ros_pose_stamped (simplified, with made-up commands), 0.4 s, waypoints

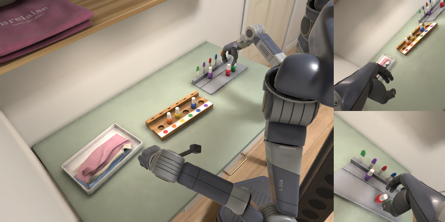R 448 -419 97, 0 0 -100, 95 -31 0, 33, tips 15 23 124, 23 71 126, 6 71 126, -10 40 66, -21 40 59. L 393 347 158, 8 -4 -100, -86 50 -9, 21, tips 15 -28 124, 23 -65 125, 6 -65 125, -10 -40 66, -21 -39 59. Base. Camera 64 702 895, 43 -57 -70, -84 -53 -8
right_pose: {position: {x: 0.4483, y: -0.4193, z: 0.0966}, orientation: {x: -0.809, y: -0.587, z: 0.000, w: 0.002}}
right_gripper: {position: 0.0329}
right_thumb: {thumb_x: 0.0150, thumb_y: 0.0232, thumb_z: 0.1240}
right_index: {index_x: 0.0234, index_y: 0.0711, index_z: 0.1255}
right_middle: {middle_x: 0.0059, middle_y: 0.0712, middle_z: 0.1255}
right_ring: {ring_x: -0.0099, ring_y: 0.0400, ring_z: 0.0658}
right_little: {little_x: -0.0210, little_y: 0.0396, little_z: 0.0591}
left_pose: {position: {x: 0.3934, y: 0.3474, z: 0.1580}, orientation: {x: -0.500, y: 0.865, z: -0.036, w: 0.024}}
left_gripper: {position: 0.0214}
left_thumb: {thumb_x: 0.0148, thumb_y: -0.0284, thumb_z: 0.1239}
left_index: {index_x: 0.0235, index_y: -0.0647, index_z: 0.1252}
left_middle: {middle_x: 0.0062, middle_y: -0.0648, middle_z: 0.1251}
left_ring: {ring_x: -0.0098, ring_y: -0.0400, ring_z: 0.0661}
left_little: {little_x: -0.0215, little_y: -0.0391, little_z: 0.0594}
base: {forward: 0.0000, left: 0.0000, turn_left: 0.000}

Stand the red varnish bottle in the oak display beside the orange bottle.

right_pose: {position: {x: 0.4482, y: -0.4201, z: 0.0743}, orientation: {x: -0.810, y: -0.587, z: 0.001, w: 0.000}}
right_gripper: {position: 0.0333}
right_thumb: {thumb_x: 0.0147, thumb_y: 0.0224, thumb_z: 0.1240}
right_index: {index_x: 0.0234, index_y: 0.0713, index_z: 0.1255}
right_ring: {ring_x: -0.0100, ring_y: 0.0400, ring_z: 0.0657}
right_little: {little_x: -0.0207, little_y: 0.0396, little_z: 0.0591}
left_pose: {position: {x: 0.3934, y: 0.3481, z: 0.1578}, orientation: {x: -0.500, y: 0.865, z: -0.037, w: 0.023}}
left_gripper: {position: 0.0215}
left_thumb: {thumb_x: 0.0146, thumb_y: -0.0284, thumb_z: 0.1243}
left_index: {index_x: 0.0236, index_y: -0.0655, index_z: 0.1251}
left_middle: {middle_x: 0.0062, middle_y: -0.0654, middle_z: 0.1250}
left_ring: {ring_x: -0.0098, ring_y: -0.0399, ring_z: 0.0662}
left_little: {little_x: -0.0209, little_y: -0.0394, little_z: 0.0587}
